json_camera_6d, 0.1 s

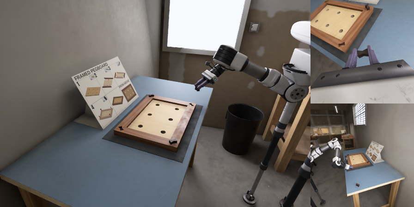R 281 -114 1285, -78 62 8, -29 -47 83, 31. Base. Camera 1407, 3 -88 -48
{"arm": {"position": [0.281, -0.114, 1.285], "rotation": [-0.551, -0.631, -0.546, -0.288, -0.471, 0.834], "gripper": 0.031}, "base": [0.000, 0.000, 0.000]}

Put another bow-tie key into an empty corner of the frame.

{"arm": {"position": [0.260, -0.090, 1.244], "rotation": [-0.536, -0.620, -0.573, -0.341, -0.462, 0.819], "gripper": 0.000}, "base": [0.000, 0.000, 0.000]}
